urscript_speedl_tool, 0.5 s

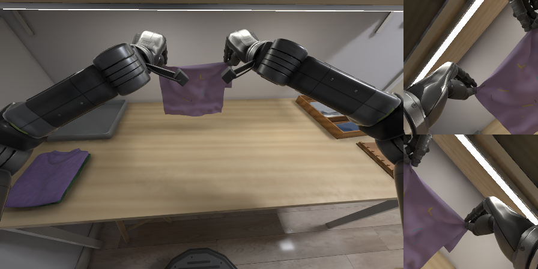R 90 165 505, -10 67 74, -36 -71 60, 0, tips 15 38 125, 22 49 125, 3 48 126, -12 46 122, -28 49 109. L -125 165 476, -9 67 74, -19 71 -67, 0, tips 15 -38 126, 23 -51 126, 4 -51 126, -12 -47 122, -28 -49 109. Base. Head -3 36. Camera 496, 1 72 69, 100 -1 0

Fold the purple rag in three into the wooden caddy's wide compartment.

speedl(in_tool([0.000, 0.000, 0.000, 0.00, 0.00, 0.00]), a=5) # right
rq_move(255) # right
set_thumb([0.000, 0.000, 0.000]) # right
set_index([0.000, 0.000, 0.000]) # right
set_middle([0.000, 0.000, 0.000]) # right
set_ring([0.000, 0.000, 0.000]) # right
set_little([0.000, 0.000, 0.000]) # right
speedl(in_tool([0.000, 0.000, 0.000, 0.00, 0.00, 0.00]), a=5) # left
rq_move(255) # left
set_thumb([0.000, 0.000, 0.000]) # left
set_index([0.000, 0.000, 0.000]) # left
set_middle([0.000, 0.000, 0.000]) # left
set_ring([0.000, 0.000, 0.000]) # left
set_little([0.000, 0.000, 0.000]) # left
set_base([0.006, -0.081, 0.003])
set_head([0.00, 0.00])
